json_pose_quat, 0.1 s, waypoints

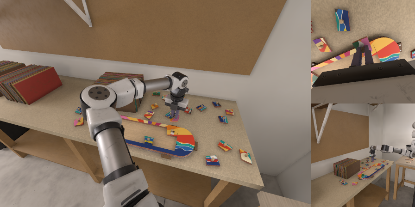R 793 10 94, 1 0 -100, -29 -96 0, 10. Base. Head 11 39. Camera 254 16 607, 77 15 -63, 19 -98 0
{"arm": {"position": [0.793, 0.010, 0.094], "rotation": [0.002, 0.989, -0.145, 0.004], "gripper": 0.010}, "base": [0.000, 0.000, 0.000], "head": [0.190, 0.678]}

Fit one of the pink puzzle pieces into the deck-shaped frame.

{"arm": {"position": [0.786, 0.083, 0.095], "rotation": [0.002, 0.999, 0.033, 0.000], "gripper": 0.000}}
